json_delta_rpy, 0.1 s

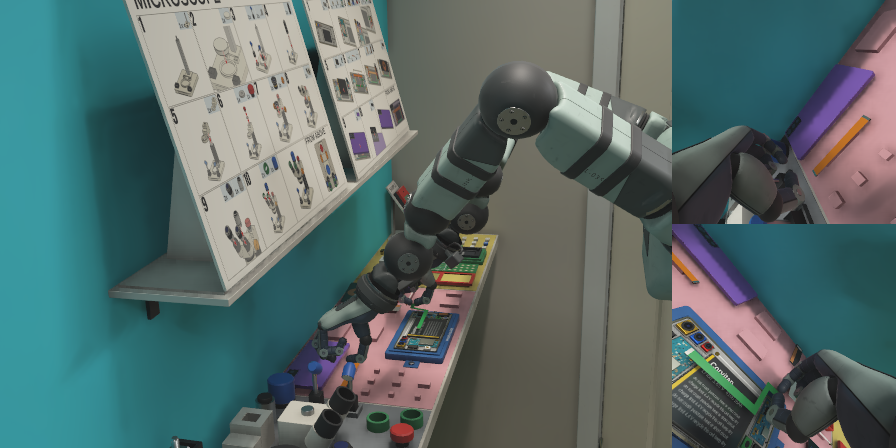R 510 -32 38, 1 -4 -100, 100 -7 1, 0, tips 14 30 91, 16 44 92, 6 37 55, -8 34 49. L 559 241 49, 3 12 -99, -99 -9 -4, 6, tips 15 -26 91, 15 -53 91, 5 -36 62, -8 -34 55. Base. Camera 210 1266 591, 31 -91 -28, -95 -31 -5

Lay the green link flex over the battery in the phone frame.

{"right": {"position": {"x": -7.7, "y": -1.7, "z": -4.1}}}
